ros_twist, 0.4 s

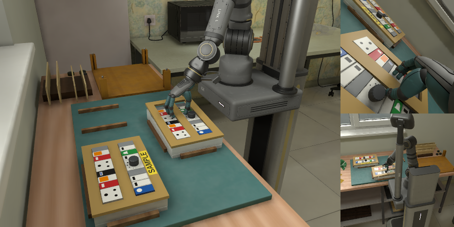R 363 161 881, 1 4 -100, 100 1 2, 34, tips 12 16 105, 20 62 106, 6 62 105. Base. Camera 681 949 1321, -30 -83 -46, -94 34 0

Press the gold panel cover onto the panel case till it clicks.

twist: {linear: {x: 0.000, y: -0.002, z: 0.010}, angular: {x: 0.00, y: 0.00, z: 0.00}}
gripper: {position: 0.034}
thumb: {thumb_x: 0.000, thumb_y: 0.000, thumb_z: 0.000}
index: {index_x: 0.000, index_y: 0.000, index_z: 0.000}
middle: {middle_x: 0.000, middle_y: 0.000, middle_z: 0.000}
cmd_vel: {linear: {x: 0.000, y: 0.000}, angular: {z: 0.000}}
